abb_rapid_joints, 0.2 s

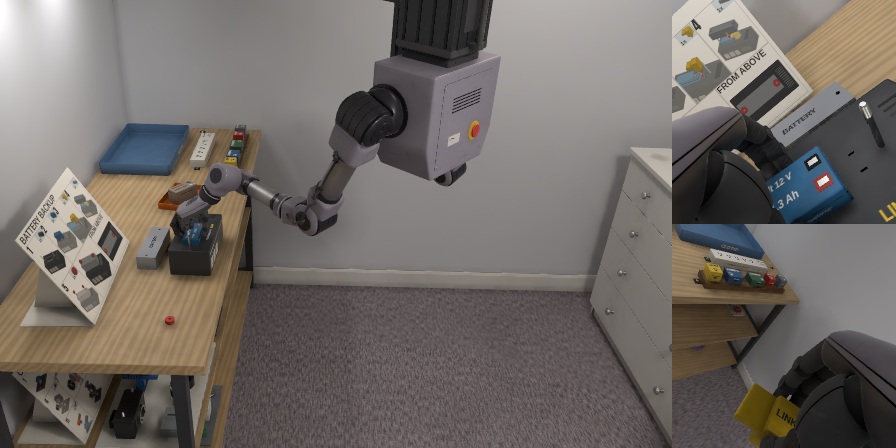R joints 10 17 126 6 -100 20, 470 -350 282, -1 0 -100, 97 -26 0, 28, tips 15 25 124, 22 68 126, 5 68 125, -12 43 56, -28 40 51. L joints 21 -3 73 -29 -67 47, 589 316 104, 0 0 -100, -75 -66 0, 47, tips 15 -18 124, 24 -81 125, 5 -80 124, -11 -40 64, -27 -38 58. Torso joints 789. Base. Camera -809 1294 1099, 56 -66 -50, -74 -67 4
T_ROB_R: MoveAbsJ [9.7,16.6,125.9,6.1,-100.0,20.3], vmax, fine, tool0;
T_ROB_R: g_MoveTo 27.8;
T_ROB_R: Set_thumb [15.5,25.3,124.1];
T_ROB_R: Set_index [22.4,68.2,125.6];
T_ROB_R: Set_middle [5.0,68.1,124.8];
T_ROB_R: Set_ring [-11.8,42.8,55.6];
T_ROB_R: Set_little [-27.7,40.0,50.9];
T_ROB_L: MoveAbsJ [21.1,-2.7,72.6,-28.7,-67.1,46.9], vmax, fine, tool0;
T_ROB_L: g_MoveTo 47.3;
T_ROB_L: Set_thumb [15.1,-17.8,124.0];
T_ROB_L: Set_index [23.6,-80.7,125.2];
T_ROB_L: Set_middle [5.0,-79.5,124.4];
T_ROB_L: Set_ring [-11.4,-40.4,64.2];
T_ROB_L: Set_little [-27.1,-37.9,57.7];
Set_torso [788.7];
Set_base [0.0,0.0,0.0];

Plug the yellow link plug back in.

T_ROB_R: MoveAbsJ [9.8,16.4,125.9,6.0,-100.0,20.2], vmax, fine, tool0;
T_ROB_R: g_MoveTo 12.9;
T_ROB_R: Set_thumb [19.7,58.2,111.1];
T_ROB_R: Set_index [21.4,51.1,120.5];
T_ROB_R: Set_middle [5.0,52.2,118.0];
T_ROB_R: Set_ring [-11.6,42.1,56.2];
T_ROB_R: Set_little [-27.5,40.1,50.9];
T_ROB_L: MoveAbsJ [21.3,-2.5,73.7,-28.4,-68.1,46.2], vmax, fine, tool0;
T_ROB_L: g_MoveTo 25.0;
T_ROB_L: Set_thumb [17.1,-40.8,119.0];
T_ROB_L: Set_index [23.0,-68.1,124.4];
T_ROB_L: Set_middle [5.0,-67.9,121.8];
T_ROB_L: Set_ring [-11.4,-40.4,61.2];
T_ROB_L: Set_little [-27.1,-37.8,56.0];
